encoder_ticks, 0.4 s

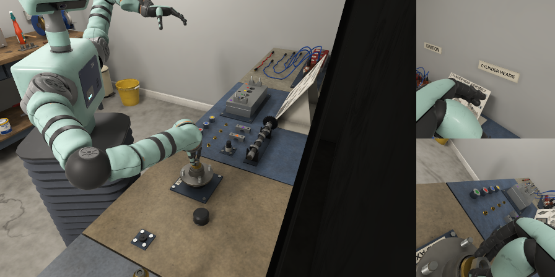R joints 57 69 -63 107 -96 54 134, 443 -185 116, 1 0 -100, 29 96 0, 15, tips 11 24 104, 18 48 105, 3 54 104. L joints 9 122 34 139 -115 50 -58, 377 158 499, 44 -73 -52, -89 -45 -11, 81, tips 13 10 103, 18 -89 104, 3 -89 105. Torso joints 314. Base. Camera 458 -918 727, 4 82 -58, 100 -5 0
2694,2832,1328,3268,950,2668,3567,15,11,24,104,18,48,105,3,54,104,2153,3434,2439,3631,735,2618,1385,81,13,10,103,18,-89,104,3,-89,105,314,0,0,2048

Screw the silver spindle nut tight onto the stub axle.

2737,2758,1309,3211,986,2734,3431,20,11,21,105,18,53,105,3,57,105,2152,3435,2438,3630,735,2617,1385,81,13,10,103,18,-89,104,3,-89,105,314,0,0,2048
